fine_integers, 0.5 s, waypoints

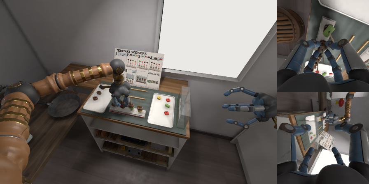R 561 -392 260, 12 94 -33, 73 14 67, 112, tips 0 -66 179, 66 0 179, 0 66 178, -66 0 178. L 659 187 109, 0 1 -100, 56 83 1, 34, tips 0 25 180, 24 0 179, 1 -29 180, -23 -1 179. Base. Head 7 45. Camera 117 8 760, 70 9 -71, 12 -99 0
56138,-39202,26012,-10092,-20582,-15447,11179,0,-6554,17860,6579,2,17871,0,6585,17836,-6584,2,17837,65906,18722,10854,9278,30007,113,3405,0,2508,17959,2363,-38,17924,59,-2857,18041,-2259,-99,17851,0,0,0,1214,7788

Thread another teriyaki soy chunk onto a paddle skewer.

56147,-39165,26029,-10092,-20581,-15446,11145,0,-6523,17857,6607,2,17840,-1,6610,17840,-6610,2,17840,65870,18690,10915,9433,29990,-16,3866,0,2826,17992,2673,-57,17959,52,-3150,18069,-2558,-89,17881,1,2,-3,1281,7850
